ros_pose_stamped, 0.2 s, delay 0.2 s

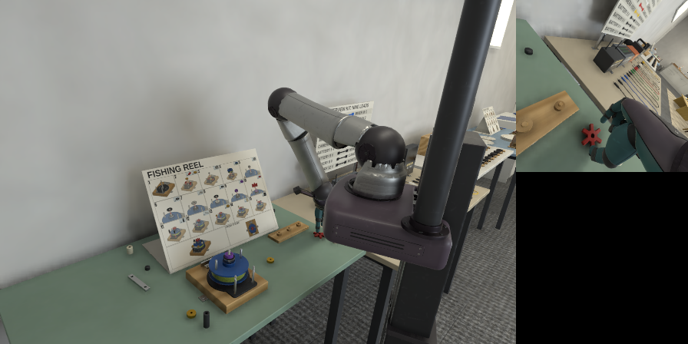R 252 -388 45, 1 1 -100, -6 -100 -1, 29, tips 15 16 124, 15 77 125, 6 44 75, -10 40 66, -22 39 60. Base. Camera 17 857 732, 36 -86 -35, -91 -41 6
pose: {position: {x: 0.2515, y: -0.3881, z: 0.0454}, orientation: {x: -0.999, y: 0.032, z: -0.003, w: 0.003}}
gripper: {position: 0.0291}
thumb: {thumb_x: 0.0150, thumb_y: 0.0164, thumb_z: 0.1243}
index: {index_x: 0.0152, index_y: 0.0773, index_z: 0.1252}
middle: {middle_x: 0.0064, middle_y: 0.0436, middle_z: 0.0746}
ring: {ring_x: -0.0098, ring_y: 0.0401, ring_z: 0.0664}
little: {little_x: -0.0215, little_y: 0.0391, little_z: 0.0602}
base: {forward: 0.0000, left: 0.0000, turn_left: 0.000}

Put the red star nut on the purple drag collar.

pose: {position: {x: 0.2509, y: -0.3902, z: 0.0401}, orientation: {x: -0.999, y: 0.035, z: 0.001, w: 0.002}}
gripper: {position: 0.0289}
thumb: {thumb_x: 0.0150, thumb_y: 0.0166, thumb_z: 0.1243}
index: {index_x: 0.0152, index_y: 0.0777, index_z: 0.1251}
middle: {middle_x: 0.0064, middle_y: 0.0436, middle_z: 0.0747}
ring: {ring_x: -0.0098, ring_y: 0.0402, ring_z: 0.0665}
little: {little_x: -0.0213, little_y: 0.0392, little_z: 0.0602}
